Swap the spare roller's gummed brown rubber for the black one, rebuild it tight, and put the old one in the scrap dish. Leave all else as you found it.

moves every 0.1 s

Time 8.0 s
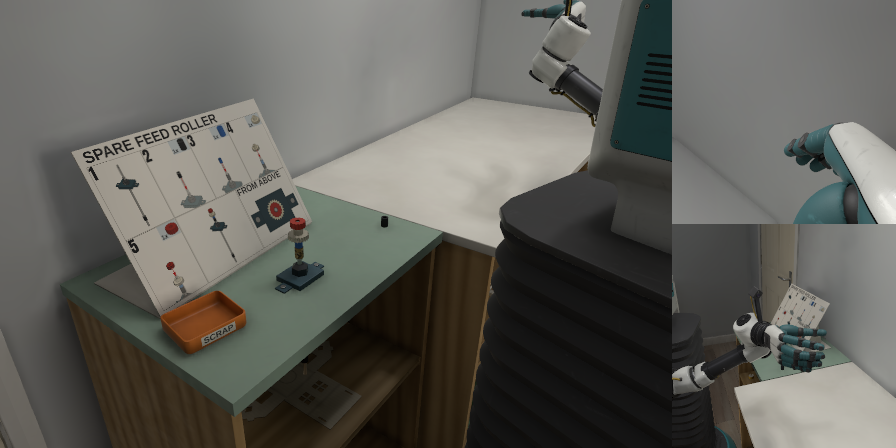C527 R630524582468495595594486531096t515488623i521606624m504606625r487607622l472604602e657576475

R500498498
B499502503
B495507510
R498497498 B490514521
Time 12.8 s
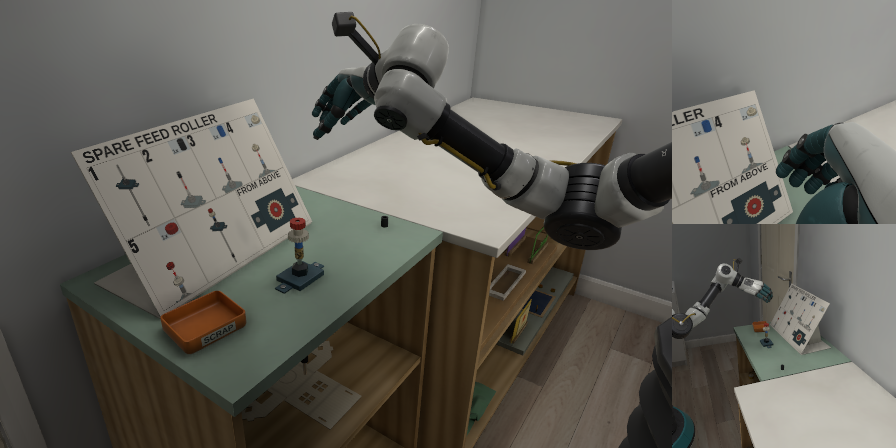C527 R493558455441579516499479598050t515514624i521580625m504580625r488580622l473582609e586574407

R499519495497494481500
R499518494498494482500
R499518494498495482500
R499519494497495482500
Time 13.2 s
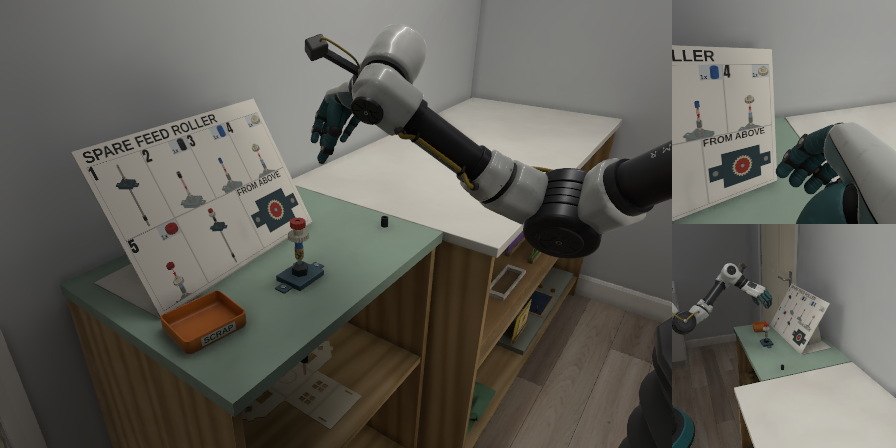C527 R493568452464593508486486598050t515514624i521580625m504580625r488580622l473582609e577574402

R499519494497495482500
R499519494498495482500
R499519495498495483500
R499518495498496484500
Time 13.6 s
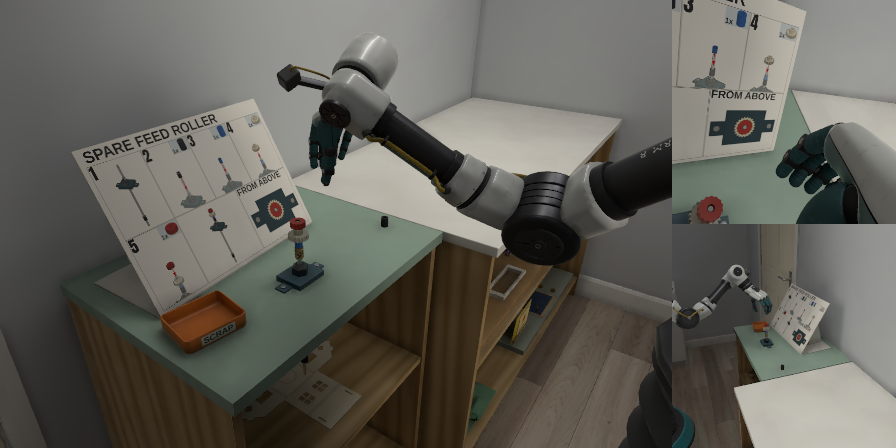C527 R494577450489599502476495597050t515514624i521580625m504580625r488580622l473582609e568573397

R500513495498497487500
R500508496499497491500
hold
R501499499500500499500
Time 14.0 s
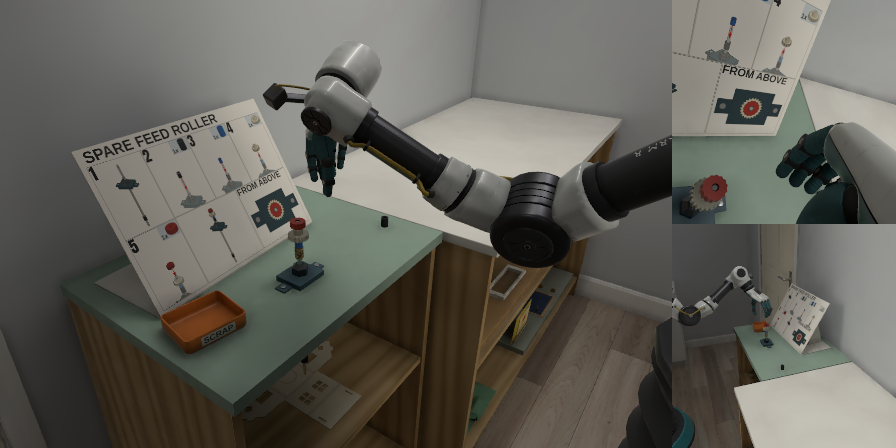C527 R494581449500600500473500596050t515514624i521580625m504580625r488580622l473582609e563572394

R501498499
hold
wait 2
R501497498
R501496497
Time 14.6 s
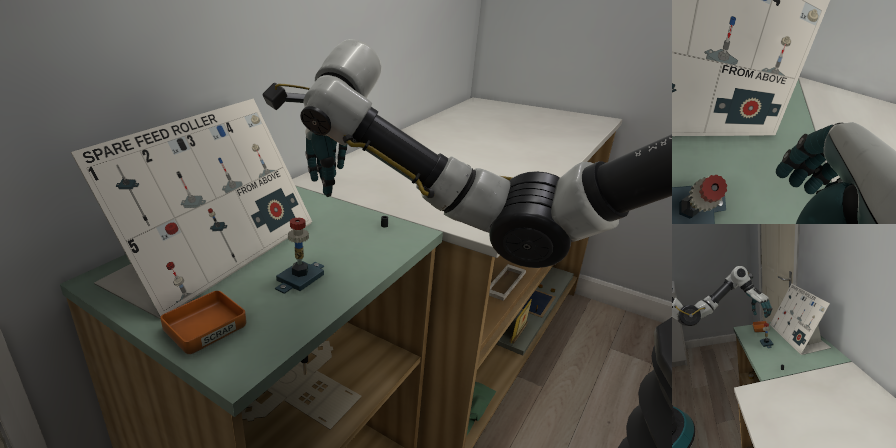C527 R494581449500600500473500596050t515514624i521580625m504580625r488580622l473582609e563572394

hold
hold
hold
R493506499t500502500i500499500r500495500l500495500
R484514499t501515498i500493499m500496499
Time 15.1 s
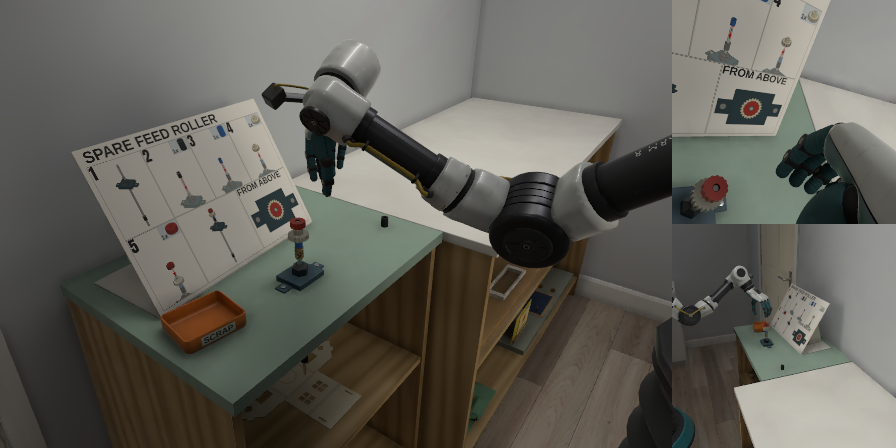C527 R493582449500600500473500596050t515514624i521580625m504580625r488579622l473581609e562572393

R478522499t500504500i500495500m500495500l500497500
R476526499t501518497i500491499m500494499l500499500
R483527499t499496501i500500501m500498500
R493525499
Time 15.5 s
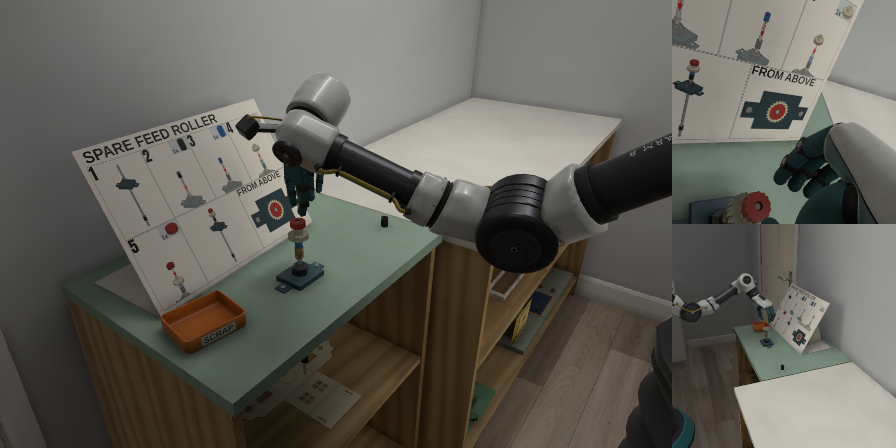C527 R483593449501600500473500596030t516528623i521572625m504574625r488575622l472578609e557571388

R499520499
R501512498i500501500
R501505498
hold
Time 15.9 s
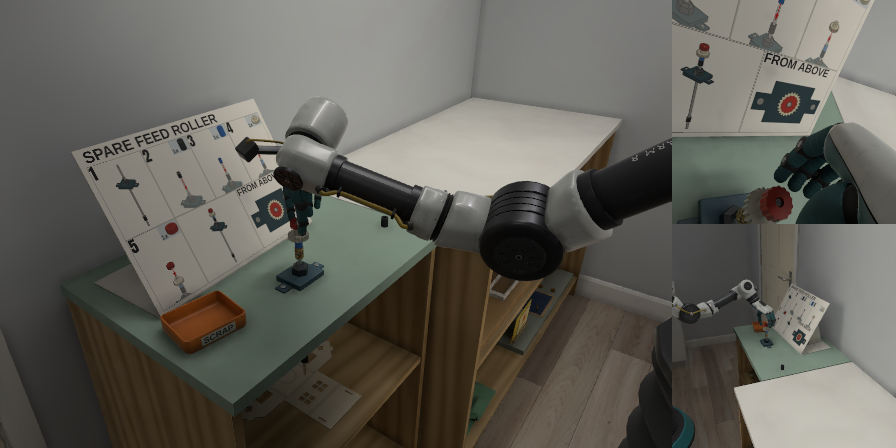C527 R483600449500600500473500596040t515519624i521574626m504575625r488575622l472578609e558572387

hold
hold
R501498500t500505500i500494500m500496501r500495500l500496500
R501499500
Rt500505500i500494500m500495500r500495500l500496500
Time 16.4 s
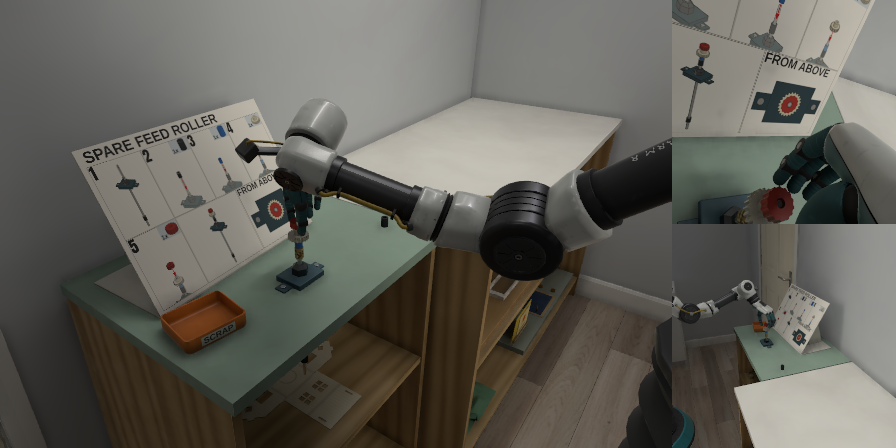C527 R483600449500600500473500596033t515523624i521570626m504572626r488572622l472575609e557572387

Rt500504500i500494500m500494500r500495500l500496500
Rt500504500i500494500m500494500r500495500l500495500
Rt500504500i500493500m500495500r500495500
Rt500505500i500498500m500494500r500495500l500495500
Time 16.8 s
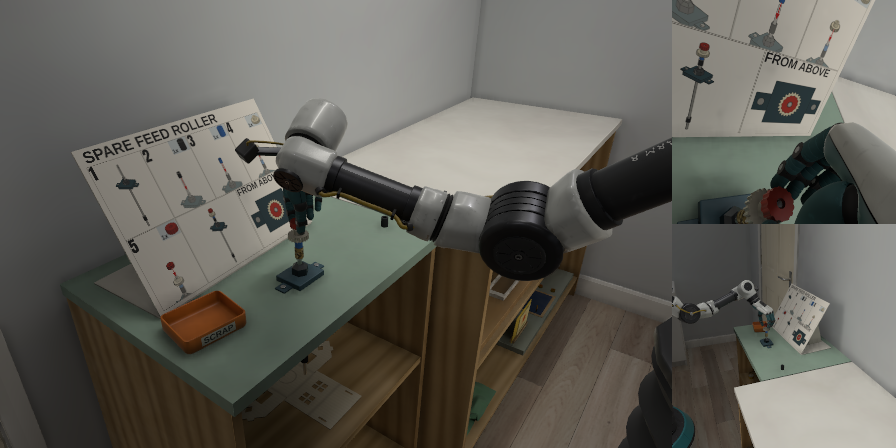C527 R482600449500600500473500596024t515526625i521565626m504565626r488566622l472570609e558572387

Rt500499500i500499499m500494500r500495500l500495500
Rm500494500r500495500l500494500
Rt501509498i500491498m500498499r500493500l500491500
Rt502524493i499485496m500496497
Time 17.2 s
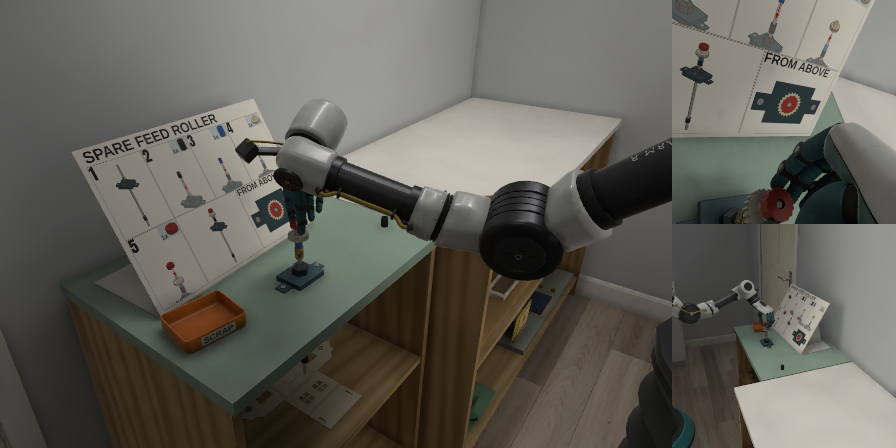C527 R483600449500600500473500596022t515526625i521565626m504562626r488559622l472562610e557572387

Rt504534487i499479493m500492495
Rt503528490i499482494m500492496
R501498499500498500500t502524492i499483495m501493497
R501498499500488500500i498483494
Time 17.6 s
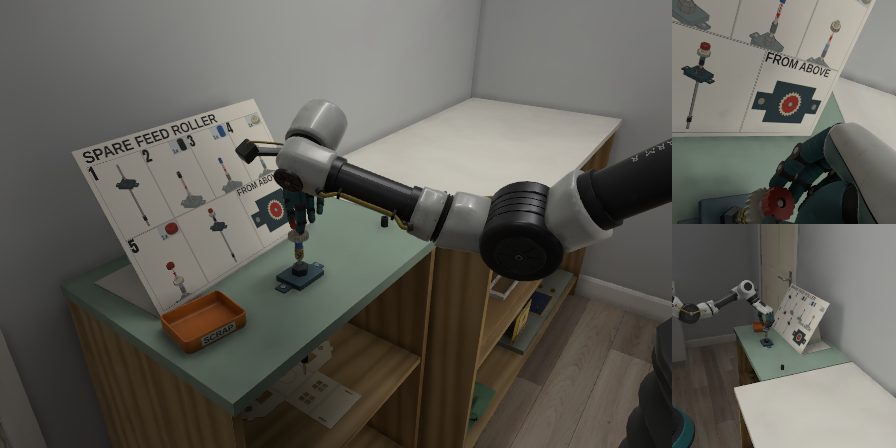C527 R483600449500600500472500596019t515529624i522564626m503562625r488556622l472558609e558572387

R501498499500478500500t502525491i498482494
R501498499500473500500t501529489i498479493m501492497
R500498499500472500500t501532486i499477491
R500498498500472500500t500533486i500476491m500493497
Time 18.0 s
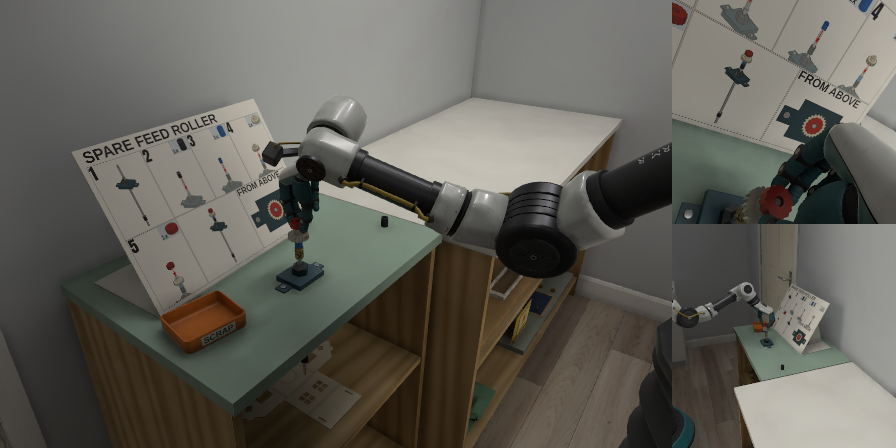C527 R483600450501600500440500580018t519530624i520565626m504560625r488556622l472558609e565575392

R499498498499472501500i500475490
R498497497499472501500t496532486
R499497497500472500500
R499498497500472500500
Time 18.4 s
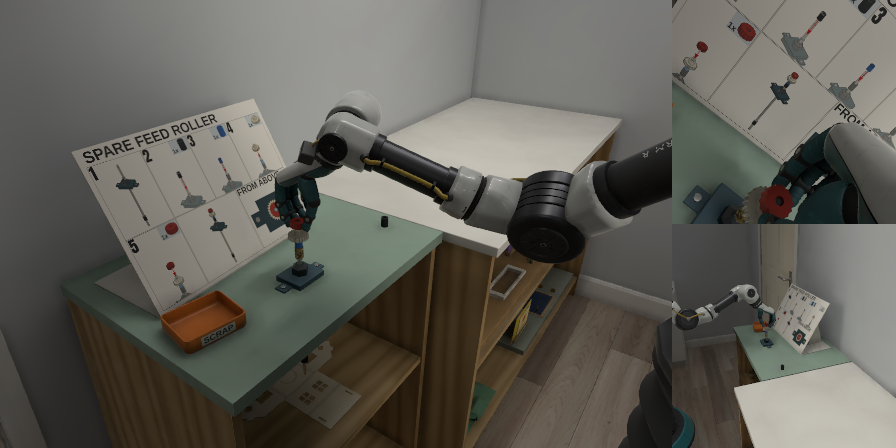C527 R483600450501600501413500549018t517530624i520565626m503560625r488556622l472558609e571573399

R500498498499472500500
R500497498499472500500t501525491i500479493m501494498
R501497499500474501500t503522493i500481494m501494498
R501497499500484501500
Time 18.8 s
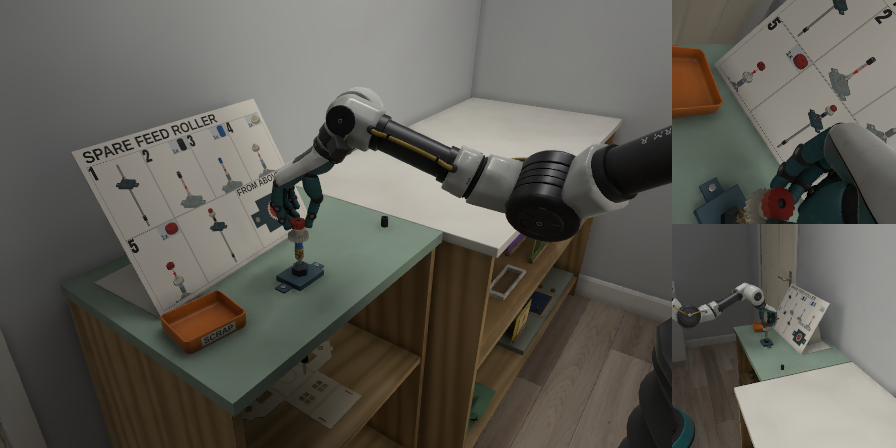C527 R482600449500600500401500510018t511529624i521564626m503562625r488556622l472558609e571568405

Rt504523492
R501498498
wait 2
Rt505524492m501495498
Rt503512497i499491497m501497499
Rt499500500i500499500m500499500
Rt500498500i500502500m500502500r500502500l500502500
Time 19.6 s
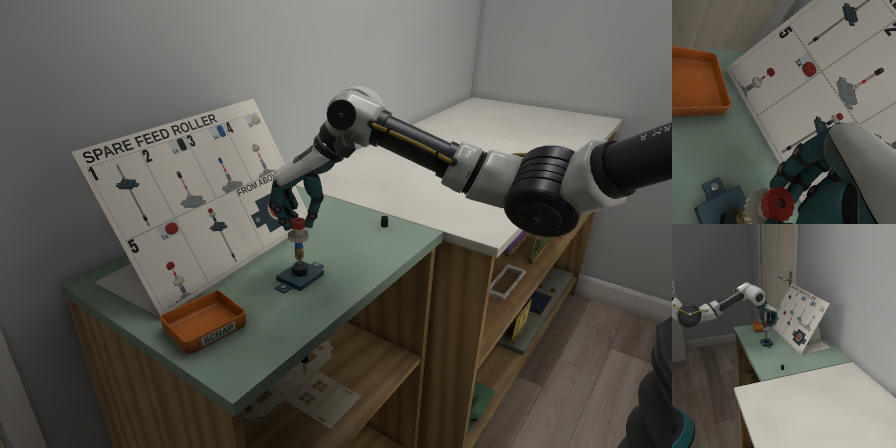C527 R482600449500600500400500506020t512528624i521565626m504562626r488556622l472558609e571567405

Rt500496500i500504500m500504500r500505500l500505500
Rt501491499i500510499m500511499r500517500l499514500
Rt502492500m500512499r500515500l500515500
Rt503496500i500505499m500507500r500511500l500512500
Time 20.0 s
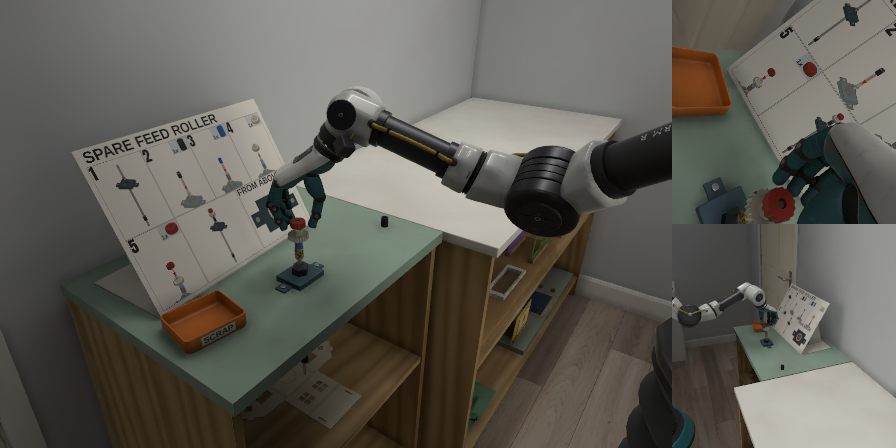C527 R482600449500600500400500506037t512520624i521573626m504572625r488570622l472570610e571567405

Ri500500499
R497497499i500499500m500499500l501502500
R491498499t501501500i500499500
R489498503
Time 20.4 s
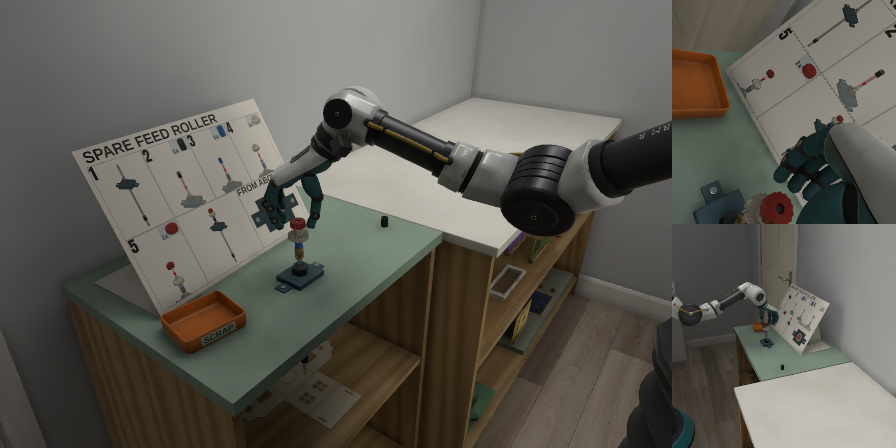C527 R481600449500600500400500506039t515520624i521574625m504573625r488573622l473576610e569566404

R491498508
R491497510t499505500
R488498508t498509499
R485498501t499511499
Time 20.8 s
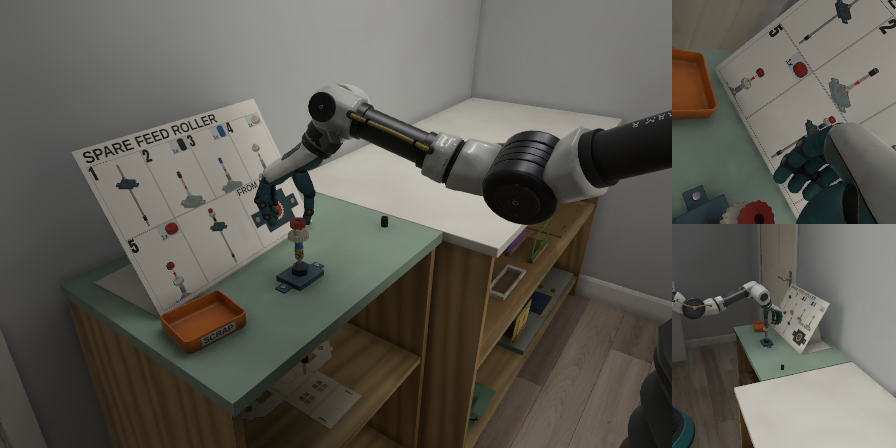C527 R477600453500600500400500506044t513514625i521573625m504573625r488573622l473576610e562561403

R485497493t501511499
R489497487t504510499
R496497483500500500500t506507500
R503498481t507503500
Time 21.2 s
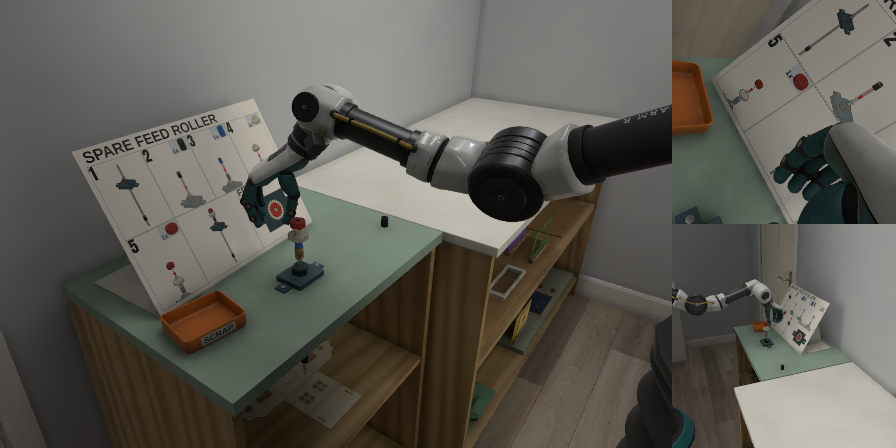C527 R471600450500600500400500505031t512528623i521573625m504573625r488573622l473576610e558560401

R510499484t506498501
R514499491t504496501
R515499498t501494501
R514499505t499493501
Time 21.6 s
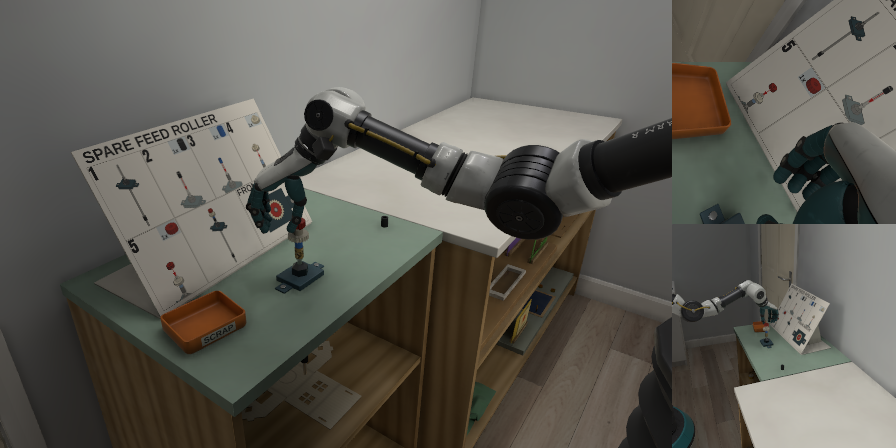C527 R476600446500600500400500506031t520527624i521573625m504573625r488573622l473576610e564566401

R511498510t497493501
R507498514t495492501
R501498516t491494500
R494498515t489498500
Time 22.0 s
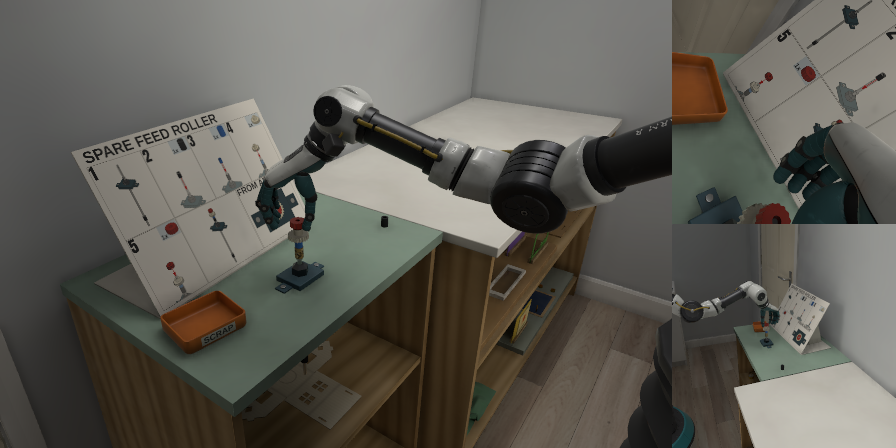C527 R479600450501600500400501506044t523514625i521573625m504573625r488573622l473576610e565564404

R488498510t488504499
R485497502t492508499
R485496493t497508499
R490496487t500507500
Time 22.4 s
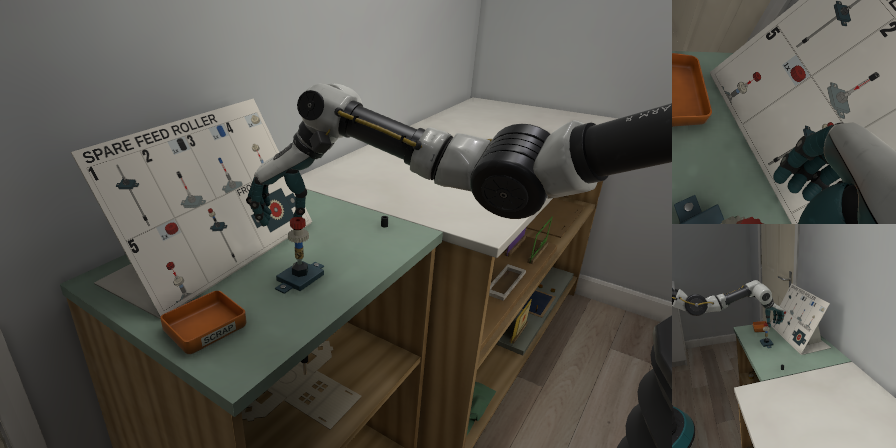C527 R473600453500600500400500506041t508517624i521573625m504573625r488573622l473576610e558559402

R496497484t504506500
R502498482t507505500
R509498483t510501501
R514500489t511495502
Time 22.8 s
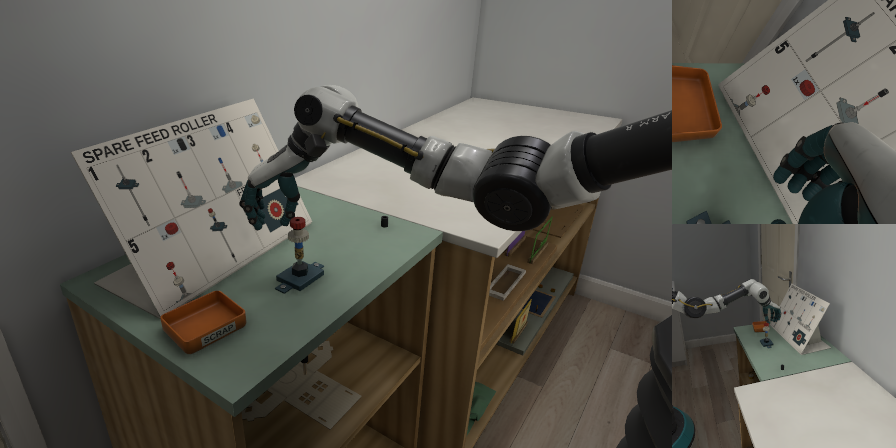C527 R472599447500600500400500505028t510530622i521573625m504573625r488573622l473576610e560563400

R517500496t508491502
R516500504t505489502
R514500511t500488501
R508499515t497491501
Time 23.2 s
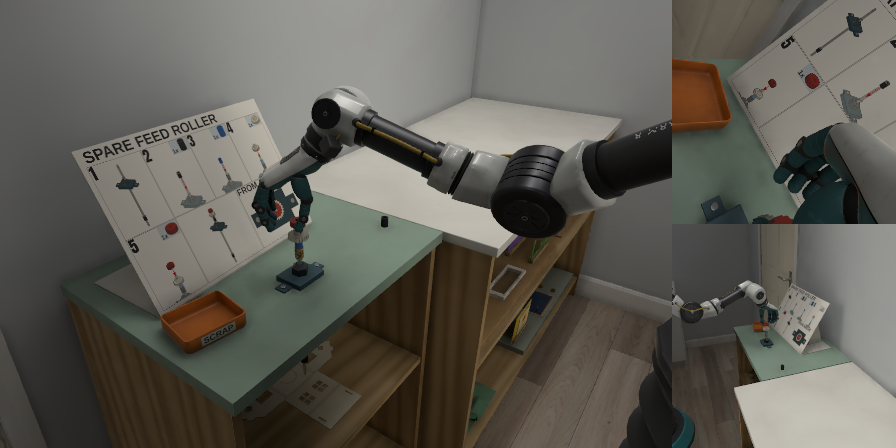C527 R478599447500600500400500506035t524523624i521573625m504573625r488573622l473576610e566566403

R501499516t493493501
R494498514t491498500
R488497510t490504500
R486497502t492509499
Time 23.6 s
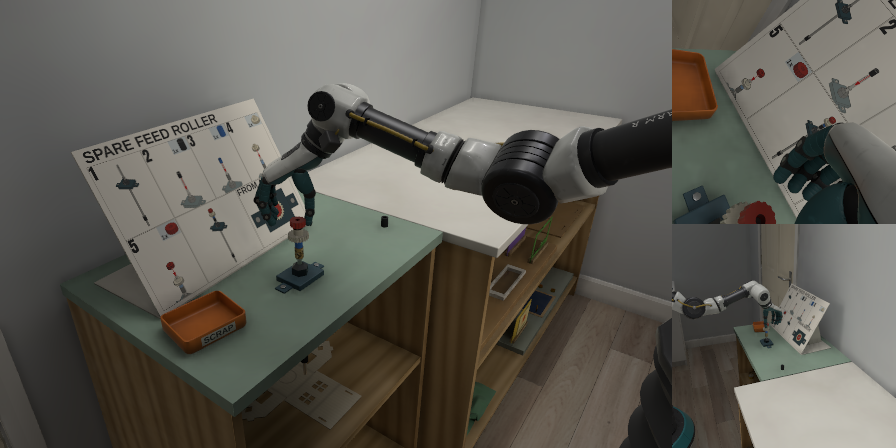C527 R477600453501600500400501506048t516510625i521573625m504573625r488573622l473576610e561560403

R486497493t495511499
R490497487t500510499
R495496483t504510499
R501497481t508508500
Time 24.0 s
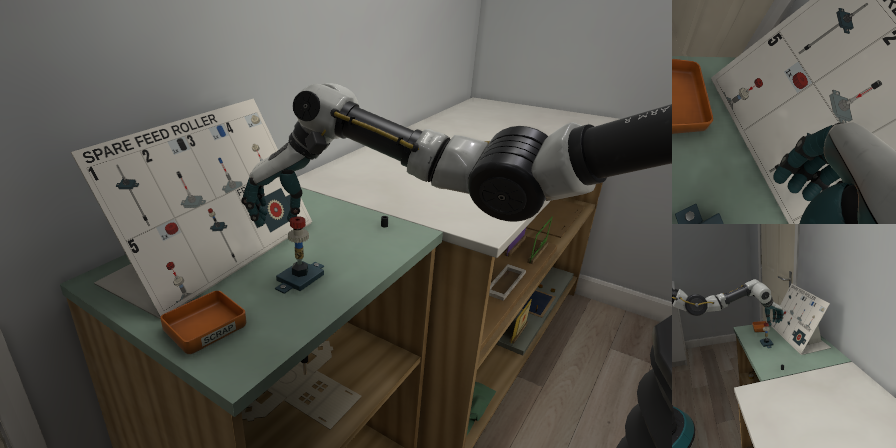C527 R472599451500600500400500505036t505523623i521573625m504573625r488573622l473576610e558560401

R508499482t511503501
R514500488t511497502
R517500497t508493502
R516499505t504492501
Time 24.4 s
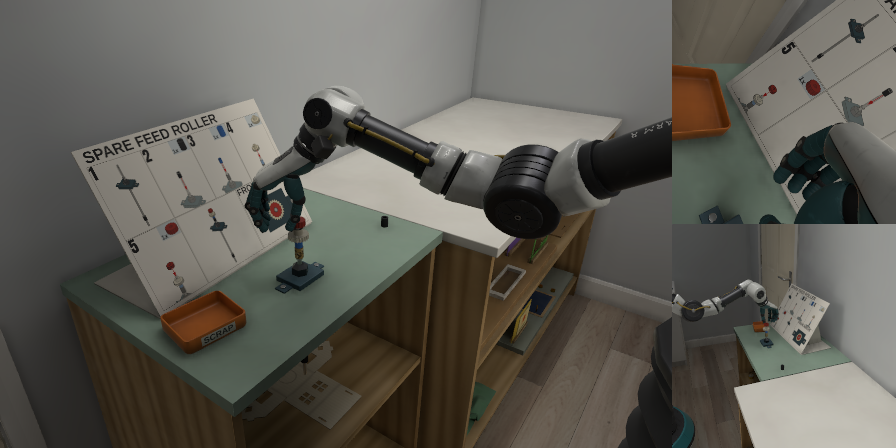C527 R475599445500600500400500505030t519529623i521573625m504573625r488573622l473576610e564566401

R513500511t500491501
R512499511t497491501
R515498507t493492501
R514498503t491495501
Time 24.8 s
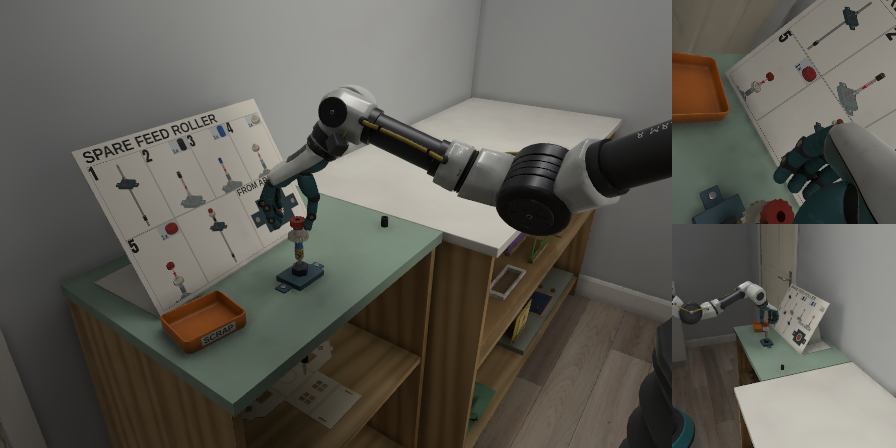C527 R481599449500600500400500506040t520519625i521573625m504573625r488573622l473576610e569566405

Rt494500500
Rt497503499
hold
hold
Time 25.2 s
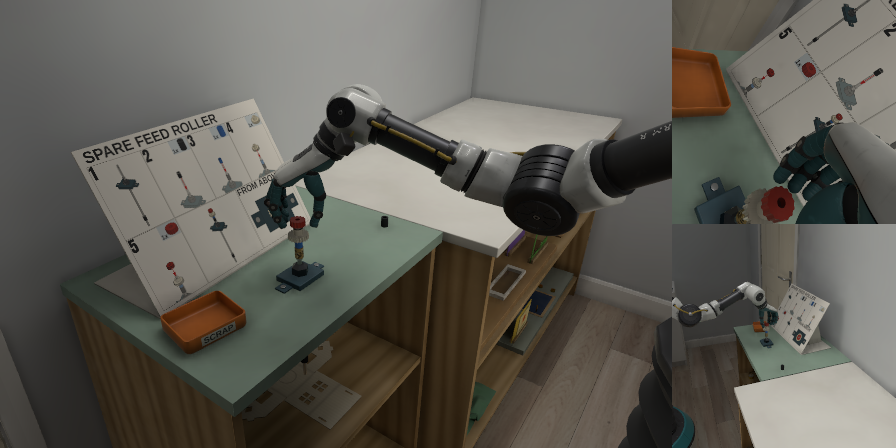C527 R482599449500600500400500506038t515520624i521573625m504573625r488573622l473576610e571567405

R495498499t500501500
R489497501
R489497506500503500500
R492497510500506500500
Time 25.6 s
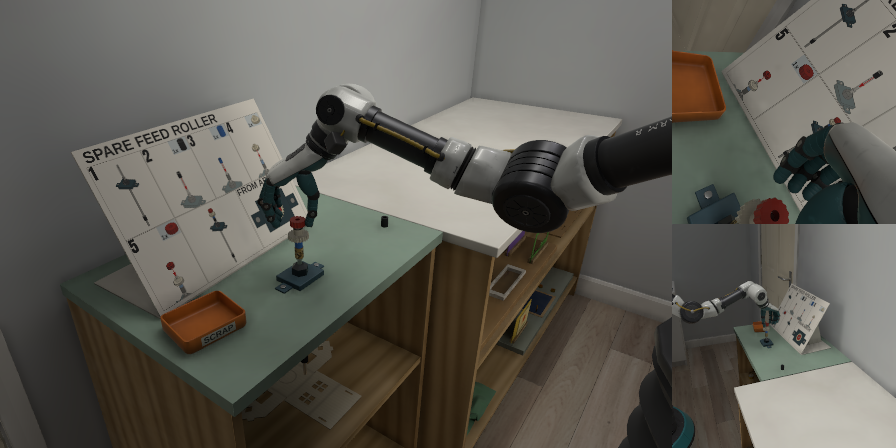C527 R479599450501600499400501507043t516515625i521573625m504573625r488573622l473576610e566565404

R491498511501508501500t499507499
R488498508501508501500t499509499
R486497501500508500500t500510499
R487497494500508500500t502510499
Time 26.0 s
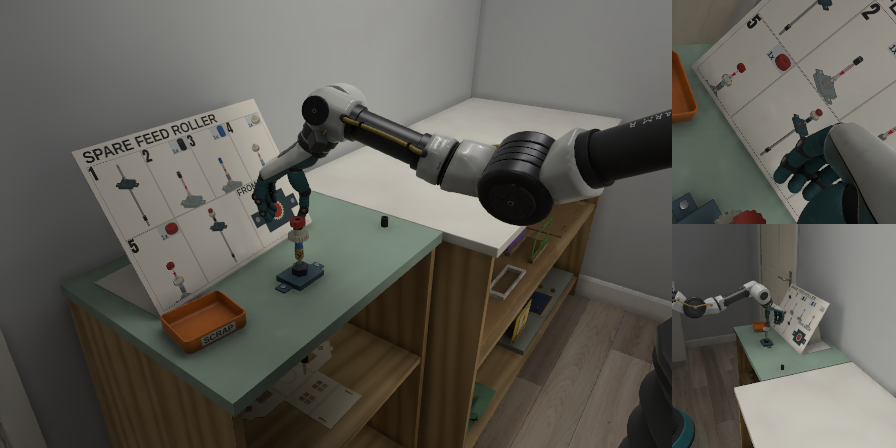C527 R475599455501600500402501519041t511518624i521573625m504573625r488573622l473576610e560561402

R491497488501508501500t504509500
R495497484501508501500t506506500
R503499485500509500500t507501501
R509500487500509500500t506497501
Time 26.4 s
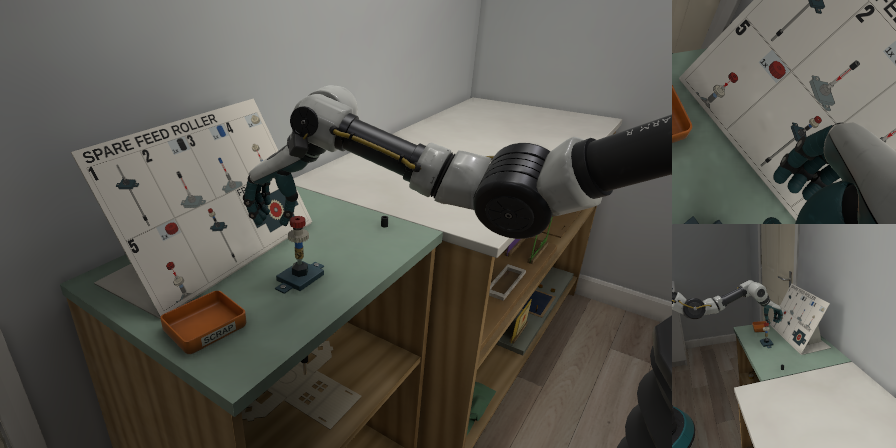C527 R472599450500600500405500530029t515529623i521573625m504573625r488573622l473576610e559565398

R513499493500508500500t504494501
R515498498500508500500t501493501
R515498505500508500500t499493501
R514498510500507500500t496492501
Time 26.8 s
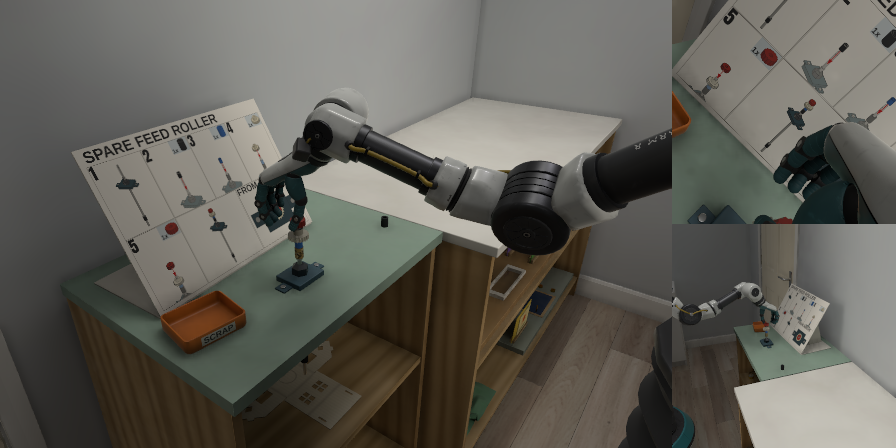C527 R477599448500600500409500542032t523526624i521573625m504573625r488573622l473576610e565570398

R510498514500508500500t493492501
R506498518501508500500t489494500
R500498518501507500500t488500500
R493498514500507500500t489506499
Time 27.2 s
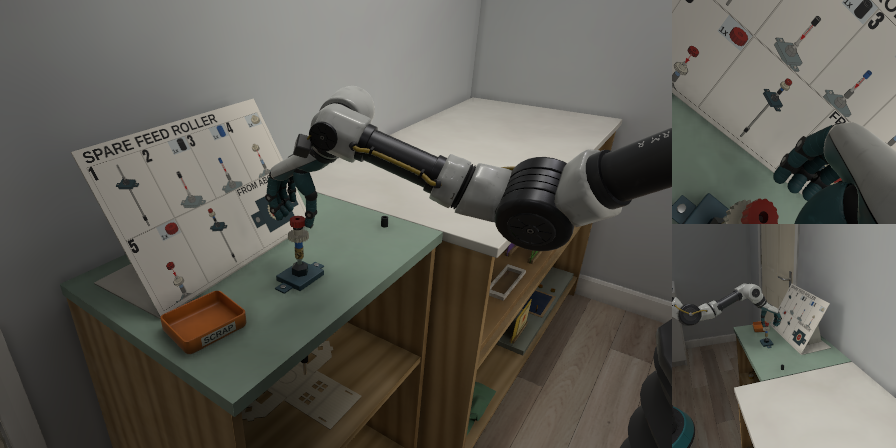C527 R480599455500600500415500552046t516512625i521573625m504573625r488573622l473576610e566569400

R488498506500508500500t494508499
R487497499501508500500t498507499
R489496493501507500500t501506499
R492496489500508500500t504504500
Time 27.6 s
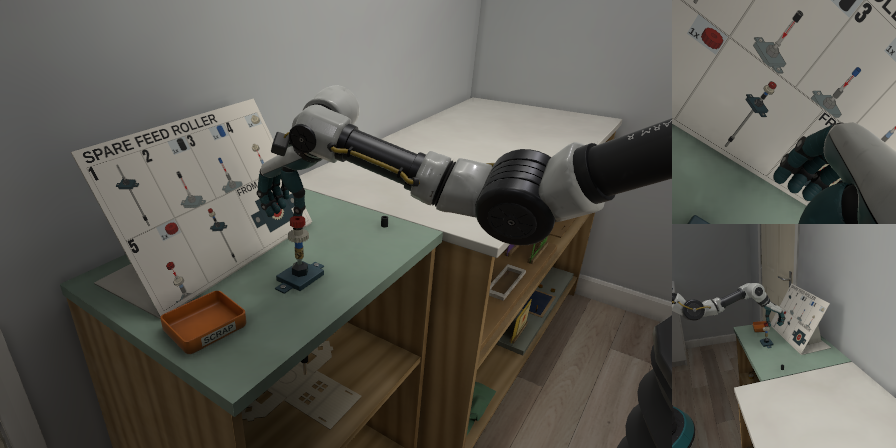C527 R475599457501600500421500561037t507521623i521573625m504573625r488573622l473576610e559565396

R496498485500508500500t507502501
R502499484500508500500t509498501
R509499486500508500500t509493502
R515500490500508500500t506489502
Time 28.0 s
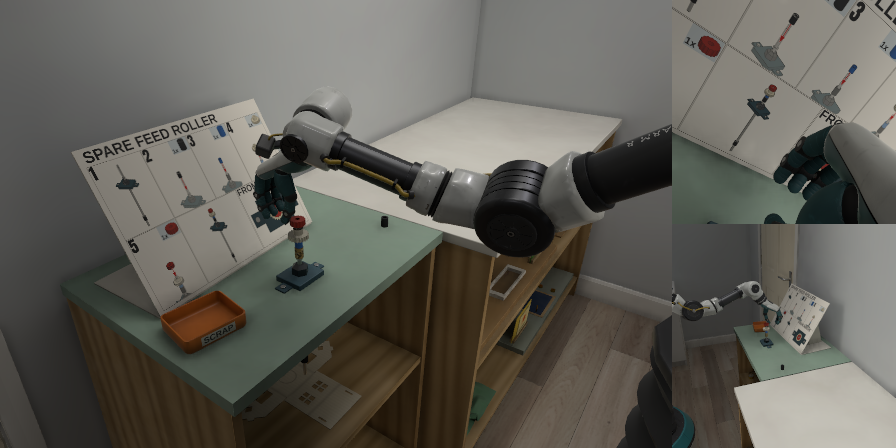C527 R474598452500600500429500570027t516531622i521573625m504573625r488573622l473576610e558568393

R518501497500508500500t502487502
R519501504500508500500t498487502
R516499510500508499500t495490501
R512499514500508499500t491494501
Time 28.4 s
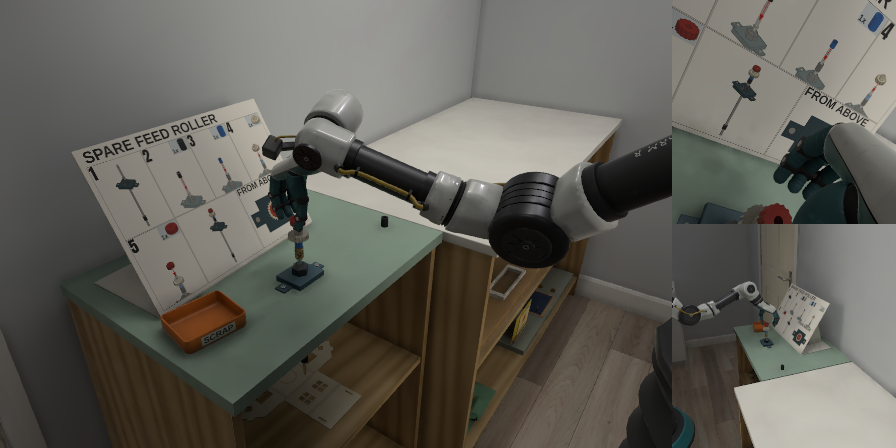C527 R480599452500600500438500578043t523515625i521573625m504573625r488573622l473576610e563572393

R506499516501508500500t491500500
R500498515501507500500t492506499
R493498511500507500500t496509499
R489497505500508500500t499509499
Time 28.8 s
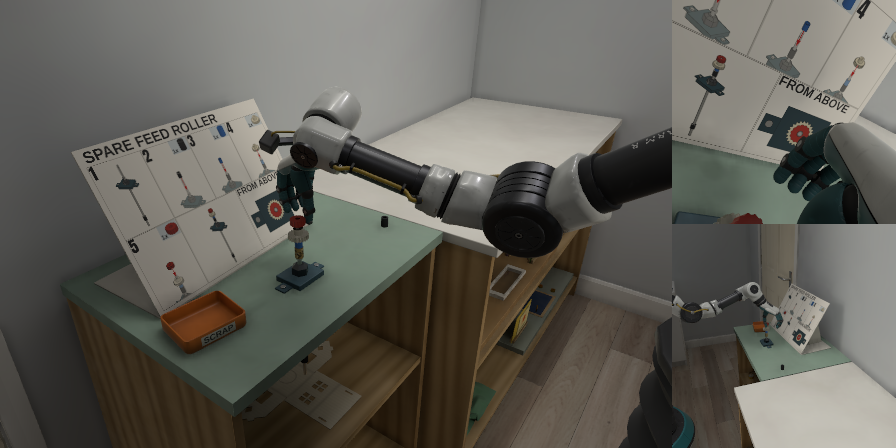C527 R481599459500600500447500585044t510514624i521573625m504573625r488573622l473576610e560568394

R488497498500508500500t502508499
R489497492501508500500t504506500
R492497488501508501500t507504500
R496498484500508501500t509500501
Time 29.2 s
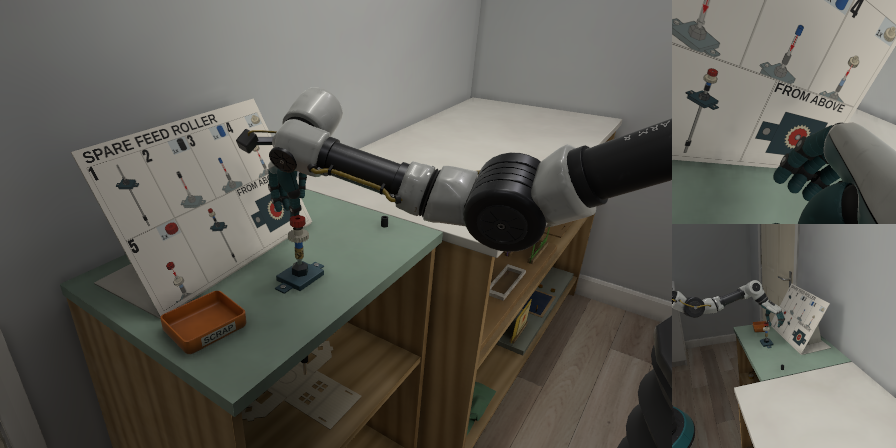C527 R476599458500600500458500591030t510528623i521573625m504573625r488573622l473576610e553565391

R503499484500508500500t508495502
R509500485500508499500t505491502
R516500491500508499500t501490502
R518499495500507500500t498492501
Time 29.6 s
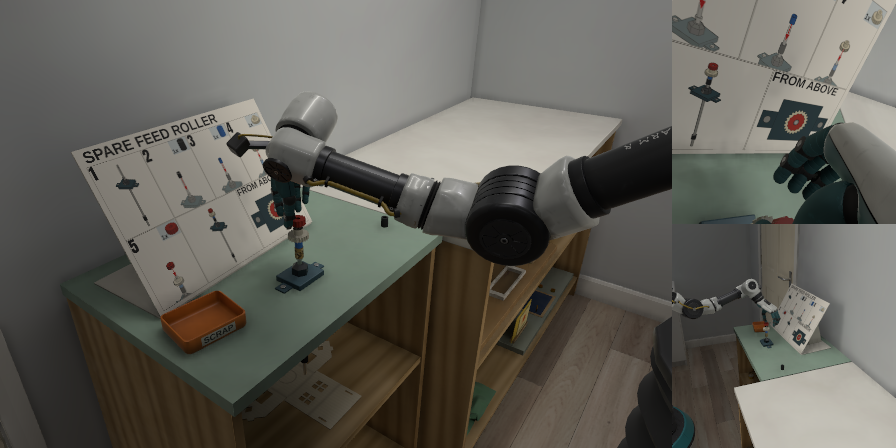C527 R478599452500600500469500595037t521522625i521573625m504573625r488573622l473576610e554568388

R514499493500505500500t496495500
R509499489t495499500
R504498490t496502499
R501496495t498503499
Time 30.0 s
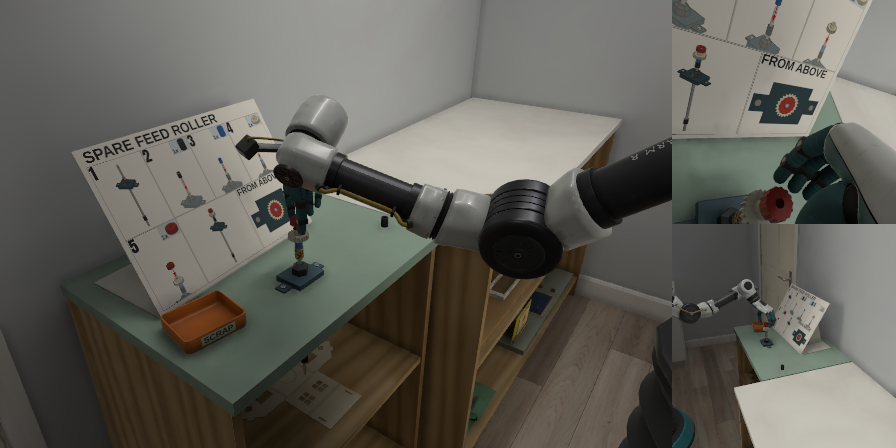C527 R483599449500600500473500596041t516517625i521573625m504573625r488573622l473576610e557572387

R500496498
Rt500502500
hold
hold
Rt500504500i500496500m500496500r500494500l500497500
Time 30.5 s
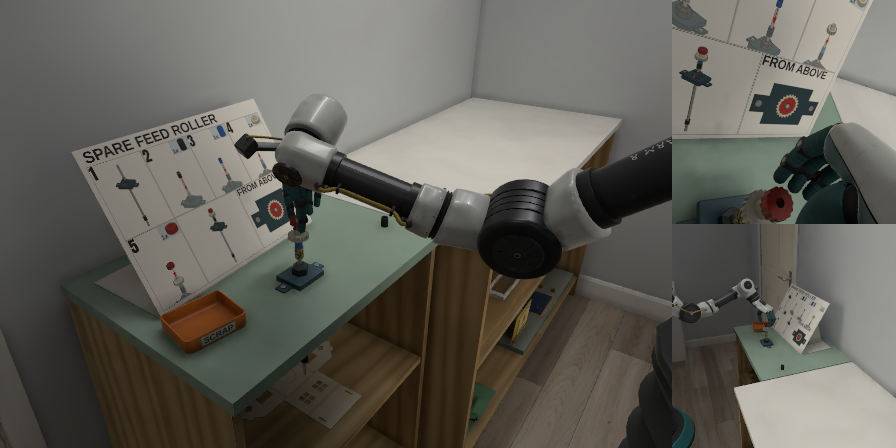C527 R483598449500600500473500596037t515521624i521573625m504573625r488573622l473576610e557572387

Rt500505500
Ri500496500m500496500r500494500l500497500
Rt500504500i500496500m500496500r500494500l500496500
Rt500504500i500496500m500496500r500494500l500496500
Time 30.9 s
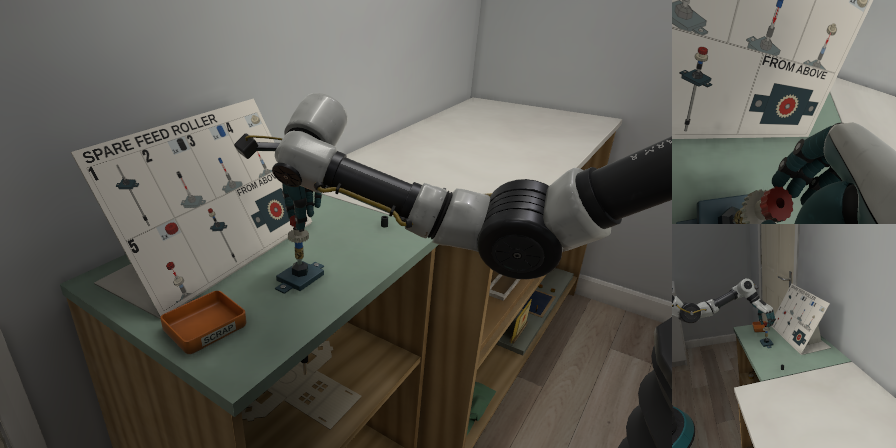C527 R482598449500600500473500596027t515526624i521568625m504568625r488565622l473571610e557572387

Ri500496500m500496500r500494500l500495500
Rt500504500i500495500m500496500r500494500l500495500
Rt500499500i499500500m500496500r500494500l500494500
Rm500495500r500494500l500494500
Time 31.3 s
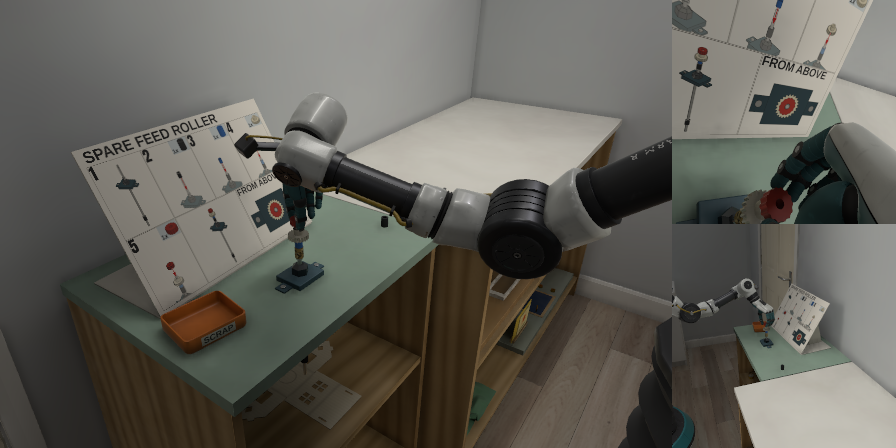C527 R482598449500600500473500596024t515526625i521566626m504564625r488557622l472564610e557572387

R501498499t500504499i500497499m501500500r500501500
Rt500511497i500493498m501499499
Rt500512498
Rt501512497i500493498m500497498
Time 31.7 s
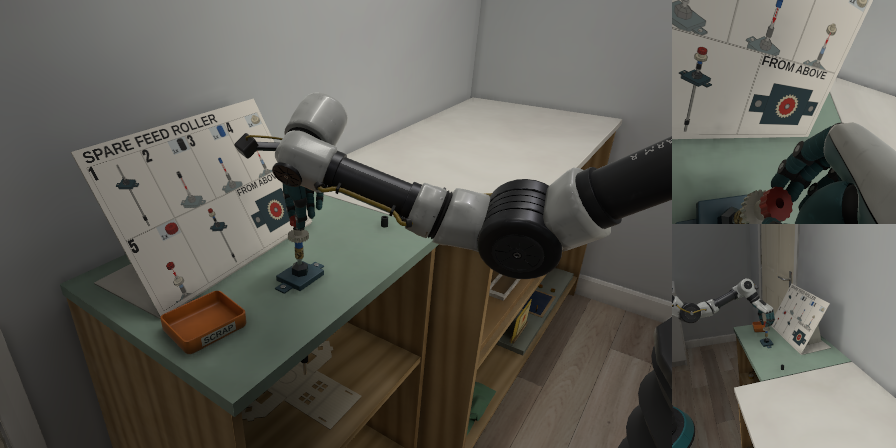C527 R483598449500600500473500596021t515529624i521566625m504564625r488559622l472561610e557572387

Rt502512497i500492498
R501495499m500496499
R501489499t502512497i499491498
R501484500
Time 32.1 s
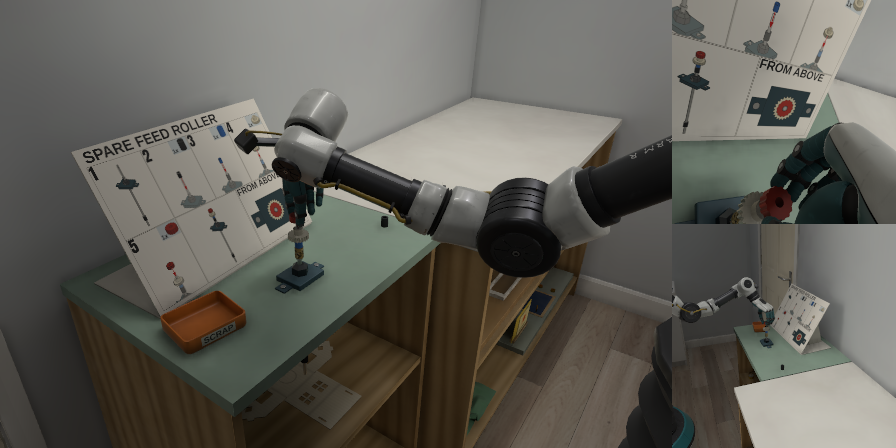C527 R483596449500600500473500596021t515529624i521566626m504563625r487559622l472561610e557571387

R502481500500499500500t502513497
R505486505500497500500
R510497512500495500500i499490497
R515512520500492500500t502514496
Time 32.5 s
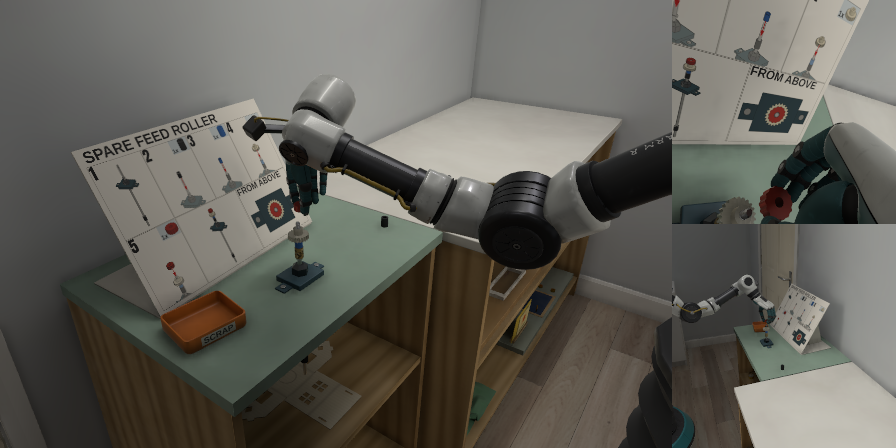C527 R485593453500600500468500595020t516529624i521566626m504563625r487559622l472561610e558570390

R519525525500490500500
R520535527500490500500
R520540527500489501500t502516495i500489497m500496498
R517540522500490501500
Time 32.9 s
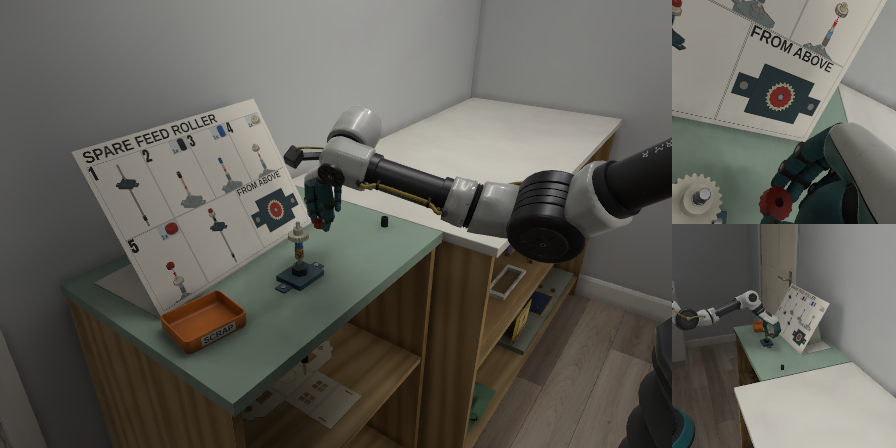C527 R494610465500600500453501588020t516529624i521566626m504563625r487559622l472561610e570574398

R514539517500493500500
R509534510501496500500i499488497
R505527504
R502518500
